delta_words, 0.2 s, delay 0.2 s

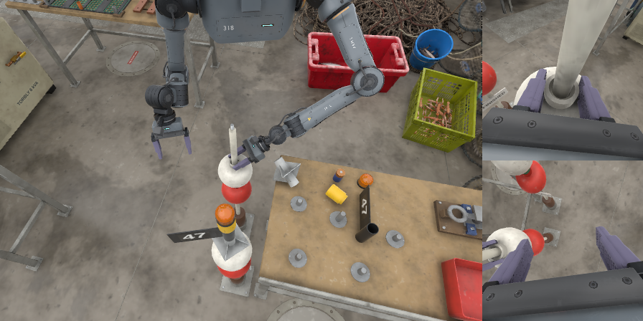R -249 820 524, 8 90 -42, -98 0 -18, 94. L -43 966 567, -83 46 -31, -35 0 93, 47. Base. Camera 1808, -1 86 51, 100 1 0

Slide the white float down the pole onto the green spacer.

R right 0 L down 1 tipaway 0 open 31 B500500500
